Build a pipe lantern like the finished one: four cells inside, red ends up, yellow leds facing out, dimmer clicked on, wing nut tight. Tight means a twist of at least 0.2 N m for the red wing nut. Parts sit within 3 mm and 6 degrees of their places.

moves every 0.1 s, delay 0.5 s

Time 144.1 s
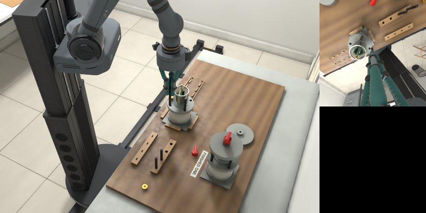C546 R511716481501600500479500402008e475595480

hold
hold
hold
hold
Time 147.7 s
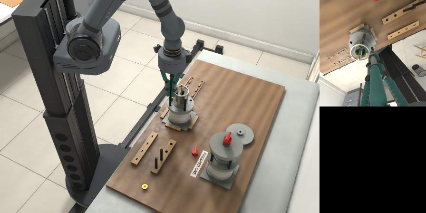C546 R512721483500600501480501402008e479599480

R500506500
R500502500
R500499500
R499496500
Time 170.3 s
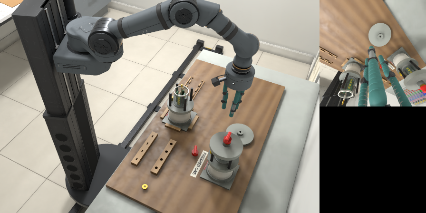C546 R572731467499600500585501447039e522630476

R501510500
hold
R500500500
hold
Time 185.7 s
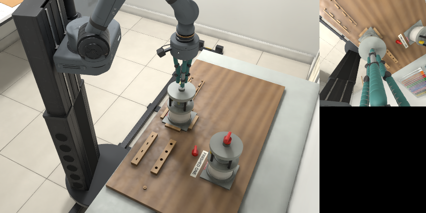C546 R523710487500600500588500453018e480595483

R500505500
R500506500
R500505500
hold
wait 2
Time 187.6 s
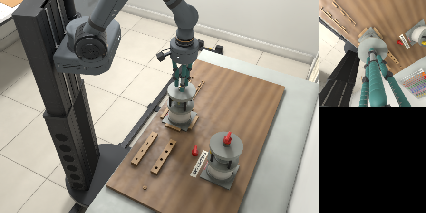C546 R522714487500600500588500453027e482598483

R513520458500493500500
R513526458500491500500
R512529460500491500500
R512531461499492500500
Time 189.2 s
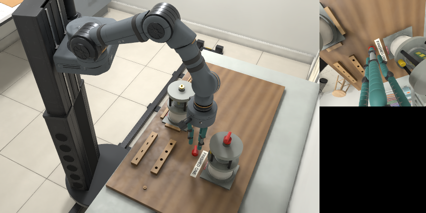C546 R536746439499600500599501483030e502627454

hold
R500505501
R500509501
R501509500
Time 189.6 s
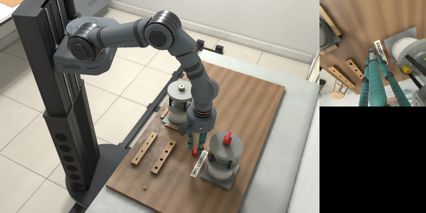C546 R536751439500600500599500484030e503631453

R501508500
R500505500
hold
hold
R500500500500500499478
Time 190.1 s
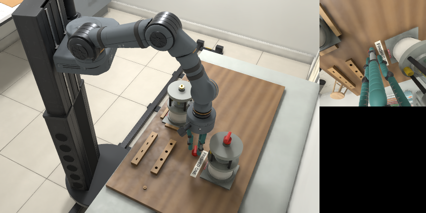C546 R536753439500600500599500484030e504632453

hold
hold
hold
hold
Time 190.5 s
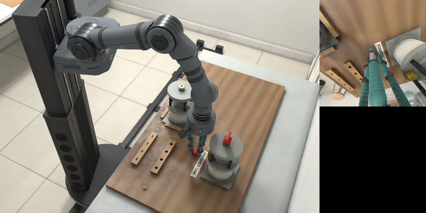C546 R536756439500600499599500484030e504634453

hold
hold
hold
hold
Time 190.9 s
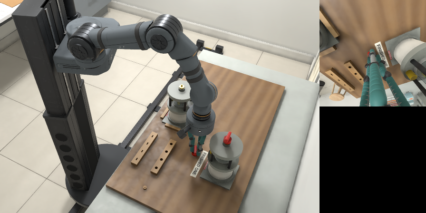C546 R536756439501600499599499484018e504634453

hold
R499491501500499500500
R499480504500498500500
R497472509500494501500
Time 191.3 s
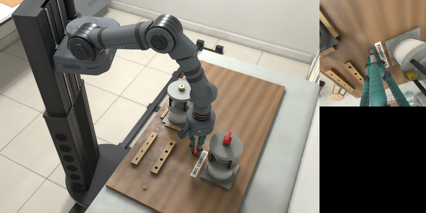C546 R536756439501600499599499484017e504634453

R495467515500489501500
R495461521500481501500
R493457525501474501500
R492456528501471501500
R492457529500470501500
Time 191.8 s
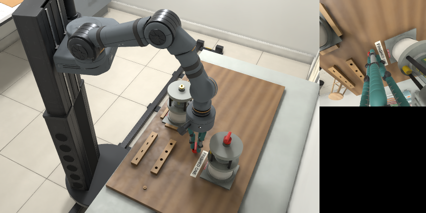C546 R536750440501600499599499487017e503630454

R491459532500470501500
R491460534501470501500
R490462536501470501500
R489465539500470501500
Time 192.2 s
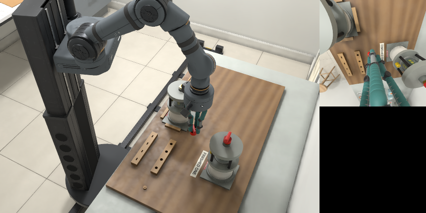C546 R533732450501600499598499519017e496616461

R489471540500472501500
R489478539501476501500
R491488535501484501500
R492497528501492501500
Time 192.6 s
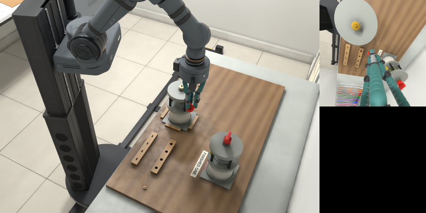C546 R529714464501600499580499560017e486602471

R496505516501497501500
R499509506
R500507502
R500503500
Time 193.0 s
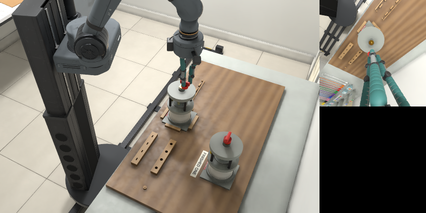C546 R525702481501600499551500586017e477594480

hold
hold
hold
hold
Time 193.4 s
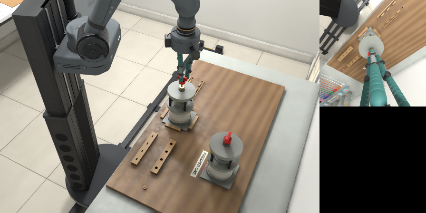C546 R523704487500600500547500588017e477594483

hold
R500504500499500500500
R500508500
R500509500
R500508500
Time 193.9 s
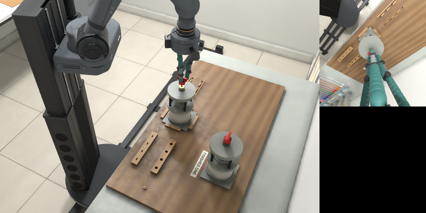C546 R523704487501600500547500588017e477594483

R500505500
hold
hold
hold
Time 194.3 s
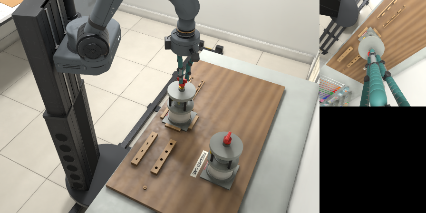C546 R523707487500600499547500588017e478595484

R501502499500513500500
R501502499500528500500e498504498
R501502498500542500500
R501502498500553499500
R501502498500558500500
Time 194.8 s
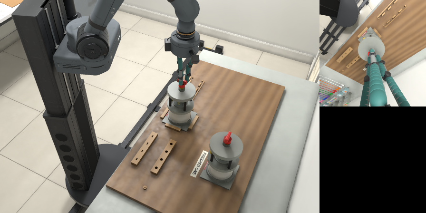C546 R523708488500600499547500588016e479595484

R501502497500558500500
R500502497500557499500
R499502497500558499500
R499502497501558500500
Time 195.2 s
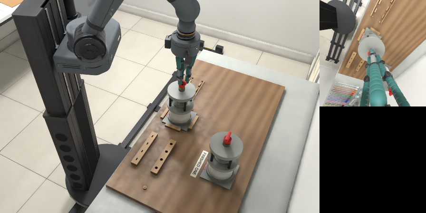C546 R523708487500600499576500564016e479596483

R498502498501558500500
R498501498500558500500
R498501499501558499500
R497501499500558499500
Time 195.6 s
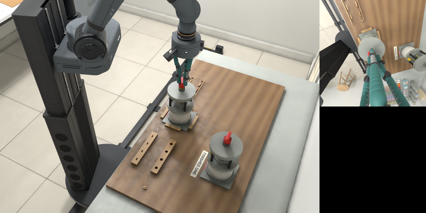C546 R524708486500600500599499483016e479596483

R497501500500558499500e495503499
R497501500501558499500
R497501501501558499500
R498501501500558500500
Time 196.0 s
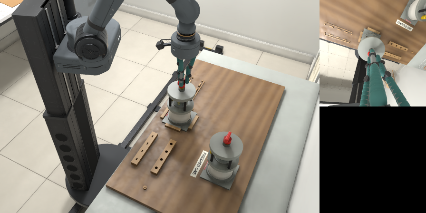C546 R523708486500600500550500413016e479596482

R498501502500557500500
R498501502500557499500
R499501502500558500500
R500501502500558500500
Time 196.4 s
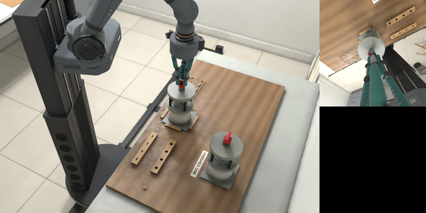C546 R522708486501600500465501406016e477596482

R500501502500557499500
R501501502500557499500
R501501502500558500500
R502501502501558500500
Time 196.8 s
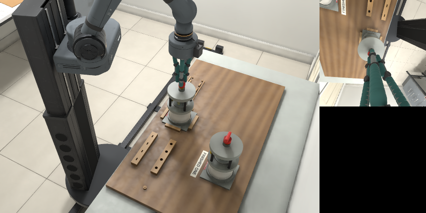C546 R522708486501600500406501467016e477595482

R502501501500555499500
R502501501500546499500e499502500
R501501500501535499500
R501501500500519499500
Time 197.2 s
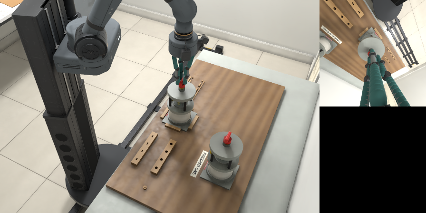C546 R522708487501600499414501551016e477595483

R500501500500506499500
hold
R500501500
R500501500500500500529
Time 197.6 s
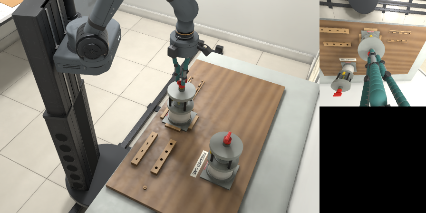C546 R522708488500600499478501597016e478595484

hold
hold
hold
hold
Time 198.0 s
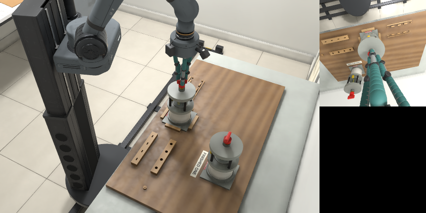C546 R523708488500600499495501600016e478596483

hold
R500500500500498500500
R500500500500487500500
R500500499500473500500
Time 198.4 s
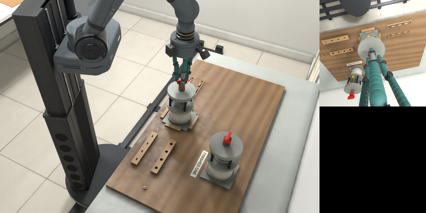C546 R523709488500600499495501600032e479596484

R500500498500459500500
R500500497500449500500
R501500498500444500500
R501499499500443500500
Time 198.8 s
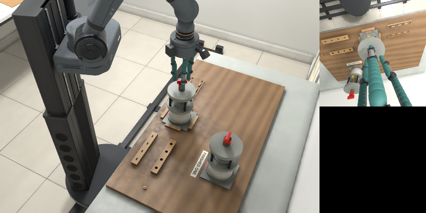C546 R523709488500600499494501600046e478596484

R500499499500444500500
R500500500500444500500
R500500500500443500500
R500500500500443500500
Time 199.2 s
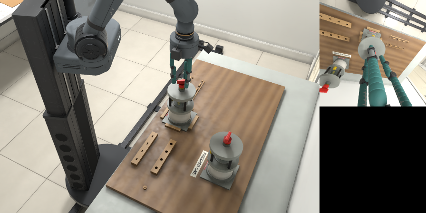C546 R522709487501600499440501580046e478595483

R500500500499444500500e497503499
R500500500499444500500
R499500500500444501500
R500500500500444501500
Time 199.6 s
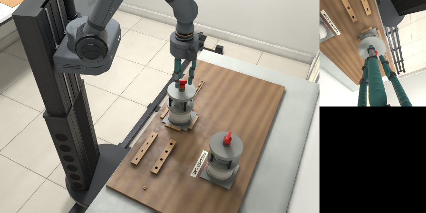C546 R523708487501600500400501506046e478595483

R501500500500444500500
R500500500500444500500
R499500500500443500500
R500500500499443500500
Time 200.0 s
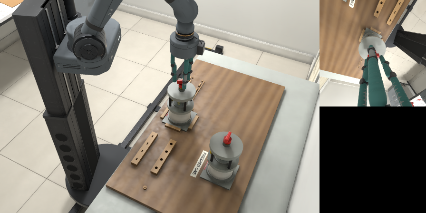C546 R523708487501600500431501427046e478596483

R500500500499444500500
R500500500499444501500
R500500499500444501500
R500500499500444500500
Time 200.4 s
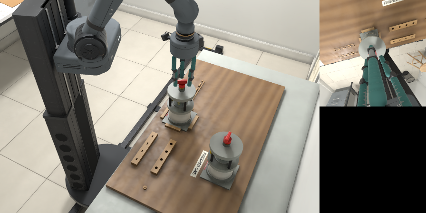C546 R523708487501600500510500401046e478596483

R500500499500443500500
R500500498499445500500
R500500498499455500500
R500500498500466500500e499503498
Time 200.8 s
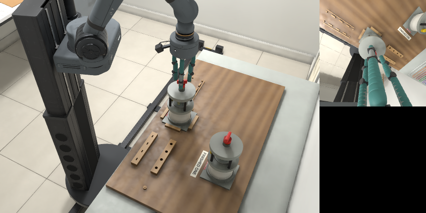C546 R522708487501600500582499443046e478595483

R500500499500481500500
hold
hold
R501500500
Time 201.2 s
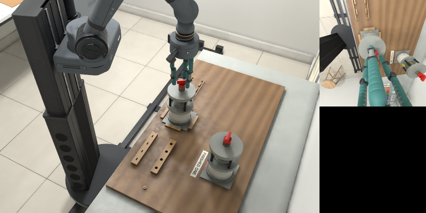C546 R522708486501600500597499525046e478595483

R501500500500500500462
hold
hold
hold
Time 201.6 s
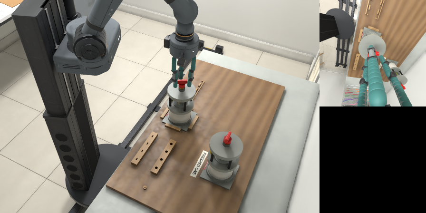C546 R522708485501600499584499555046e478596482

hold
hold
hold
hold
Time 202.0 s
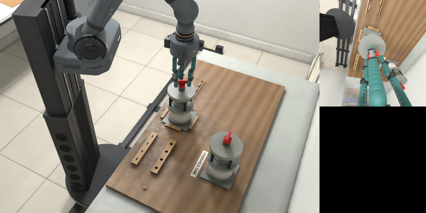C546 R523708485501600499584499555038e478596482

R500500500500503500500
R499500500500514500500
R499500500500526501500
R499500500500540501500
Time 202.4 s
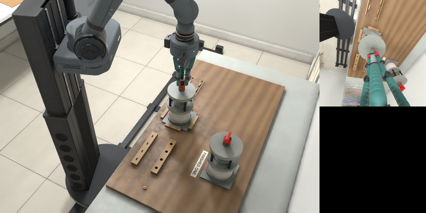C546 R523708485501600499584499555017e478596482

R498500501500551500500
R498500501500555500500
R499500501501555500500
R499500502501555500500e498502499
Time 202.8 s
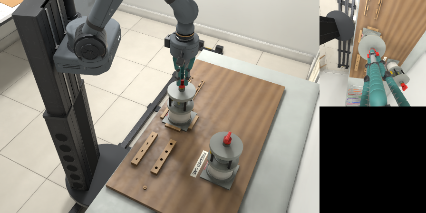C546 R523708486501600500588499547016e478595482

R500500502500556500500
R500500502501556500500
R500500502501555500500
R501500502500555500500
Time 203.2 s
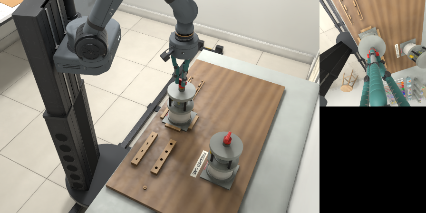C546 R522708486501600500597499477016e478595483

R501500502501556499500
R502500502501556499500
R502500502501555499500
R502500501501555499500e499501499
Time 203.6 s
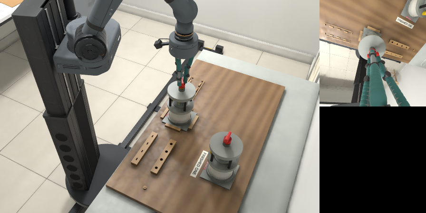C546 R522708487500600500547500412016e478595483

R502501501501556499500
R502501500500556499500
R503501500500556499500
R502501499500556499500e498502499
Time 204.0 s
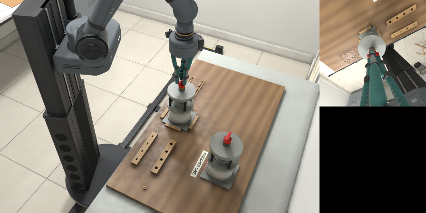C546 R522708487500600500465500406016e478595483

R502501499500555499500
R502501499500555499500
R502501498500556499500
R501501498500556499500
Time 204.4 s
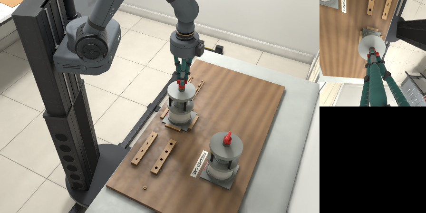C546 R523708488501600500407500464016e479595484

R501501498500553499500
R500501498500545499500
R500501499499534499500
R500501499499518500500
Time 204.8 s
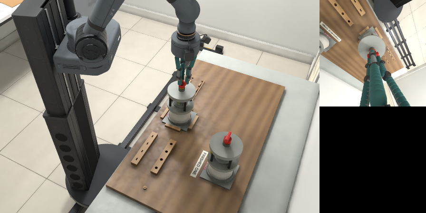C546 R524708487500600500412500547016e479596483

hold
R501501500500501500500
hold
hold
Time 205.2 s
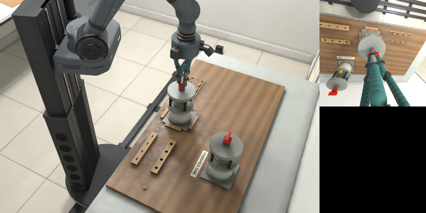C546 R524708486501600500470500596016e479596483

R500501500500499500529
hold
hold
hold
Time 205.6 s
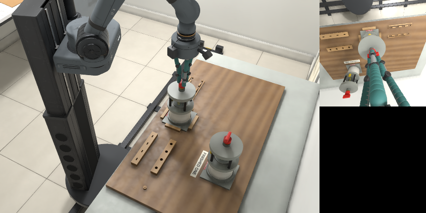C546 R524708486501600500487500599016e479596483

R500500500
Re496503498
R500500500500498499500
R499500500500487500500
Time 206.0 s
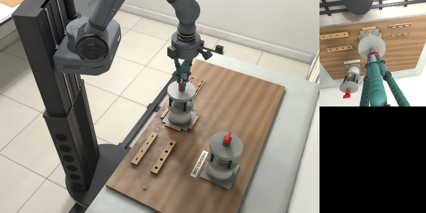C546 R524709486501600500487500599022e480596483

R499500501500473500500
R499500501499459500500
R498500501499449500500
R498499501500445500500
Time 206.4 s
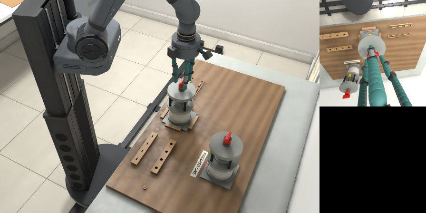C546 R524709486501600500486501599046e479596483

R499500500500444500500
R500500500500443501500
R500500500500443501500
R500500500500444500500
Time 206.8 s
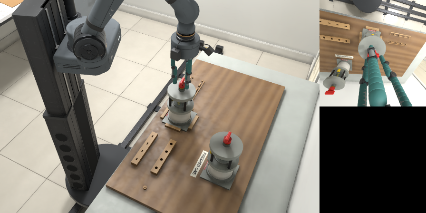C546 R523709486501600499450501586045e478596483

R500500500500444500500
R500500500500443500500
R500500500500443500500
R500500500499444500500
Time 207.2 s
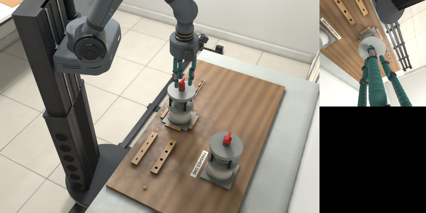C546 R523709487501600500402501519045e478596483

R500500500499444500500
R500500500500443501500
R500500500500444501500e500502499
R500500500500444500500
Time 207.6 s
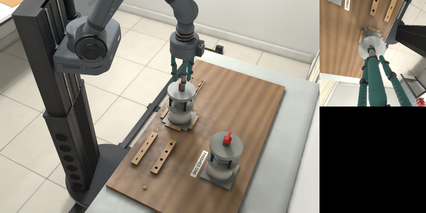C546 R523709487501600500422501437045e478595483

R499500500500443500500
R500500500500444500500
R501500500499444500500
R500500500499444500500
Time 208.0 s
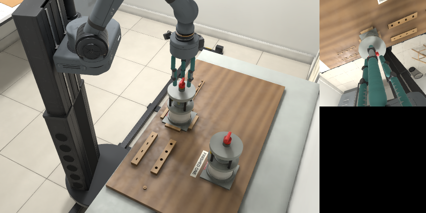C546 R523709487501600500498500400045e479595483

R499500500500443500500
R498499501500443501500
R498499501499445501500
R498500501499455500500
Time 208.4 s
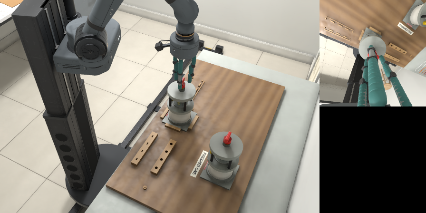C546 R523709487501600500574500433045e479596483

R498500501500467500500
R499500500500482500500
R500500499500494500500
hold
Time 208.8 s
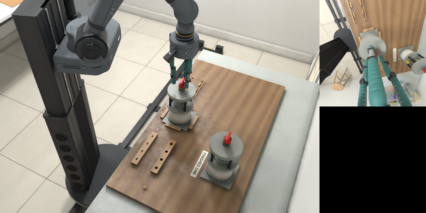C546 R522708487500600500599500514045e479595483

hold
R500500500500501500462
hold
hold
